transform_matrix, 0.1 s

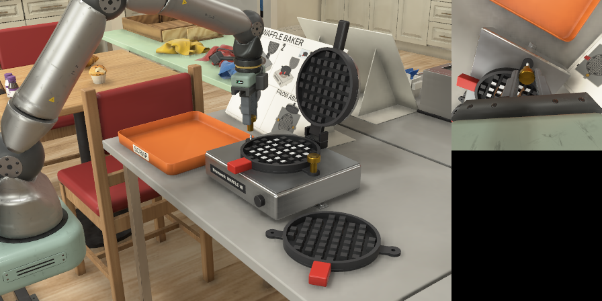R 587 -75 137, 0 0 -100, 84 54 0, 28. Camera -157 -1135 607, 49 78 -40, 83 -55 -4
matrix: -0.537 0.844 0.000 0.587 0.844 0.537 0.000 -0.075 0.000 0.000 -1.000 0.137; gripper: 0.028

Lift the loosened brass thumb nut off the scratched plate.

matrix: -0.384 0.923 0.000 0.578 0.923 0.384 0.000 -0.075 0.000 0.000 -1.000 0.142; gripper: 0.000
